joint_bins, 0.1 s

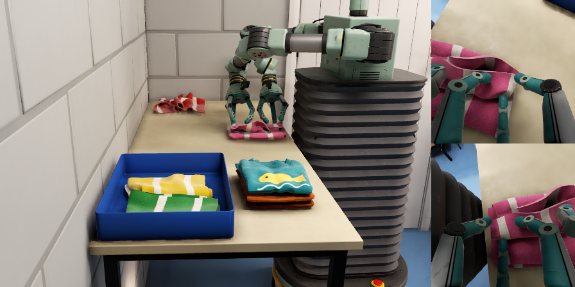R joints 87 43 -118 140 -134 41 -39, 300 -39 62, -3 62 -78, 70 -55 -46, 47, tips 0 -31 147, 27 16 147, -27 15 146. L joints 92 -20 -119 69 -127 127 85, 439 -36 60, 3 63 -78, 70 54 47, 46, tips 0 31 147, 27 -16 147, -27 -16 147. Torso joints 324. Base. Camera 660 1574 506, -8 -95 -31, -100 8 1

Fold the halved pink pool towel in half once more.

135 128 128 131 135 132 129 83 128 128 128 128 128 128 128 128 128 130 130 131 131 129 128 128 84 128 128 128 128 128 128 128 128 128 128 128 128 128
